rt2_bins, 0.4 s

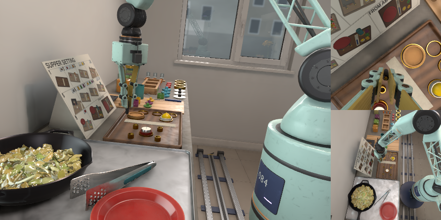R 544 -434 105, 0 -2 -100, -86 -50 0, 12. Base. Camera 596 599 385, -20 -94 -28, -98 18 9

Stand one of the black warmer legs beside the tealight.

0 123 205 128 128 128 128 243 128 128 128
